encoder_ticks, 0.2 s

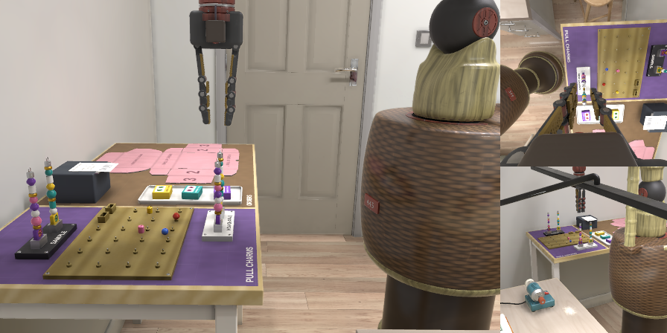R joints -1 3 34 98 -1 44 -76, 537 3 243, 0 -1 -100, 98 -22 1, 27. Torso joints 269. Base. Camera 661 808 368, -22 -94 -27, -97 22 1
2041,2087,2436,3162,2038,2551,1179,27,269,0,0,2048

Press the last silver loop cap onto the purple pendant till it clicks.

2041,2086,2431,3158,2039,2564,1178,63,269,0,0,2048
